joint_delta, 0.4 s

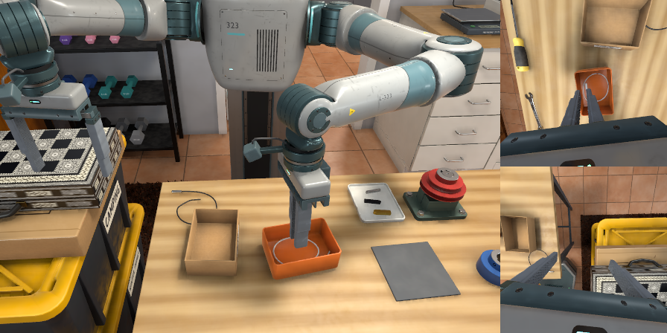R joints 108 42 -95 86 -78 98 -136, 660 -298 1047, 0 0 -100, 0 -100 0, 128. L joints 97 27 -94 86 90 -89 -11, 699 144 943, 11 4 -99, -93 -34 -12, 15. Torso joints 638. Camera 1161 100 1475, -78 -8 -62, -11 99 0

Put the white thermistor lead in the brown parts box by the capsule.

L489500497504488512494500
